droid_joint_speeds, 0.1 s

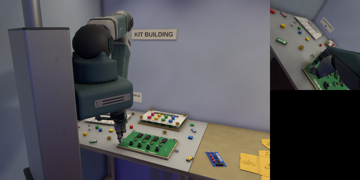R joints -43 72 136 -64 0, 282 227 48, 0 0 -100, 73 68 0, 0, tips 16 36 124, 16 58 126, 7 44 63. Torso joints 834. Base. Camera -223 -601 550, 56 79 -26, 81 -59 -1

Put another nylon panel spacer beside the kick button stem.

[-0.01, 0.11, -0.08, -0.03, 0.00, 1.00, 0.000, 0.000, 0.000, 0.000, 0.000, 0.000, 0.000, 0.000, 0.000, 0.000, 0.000, 0.000, 0.00]
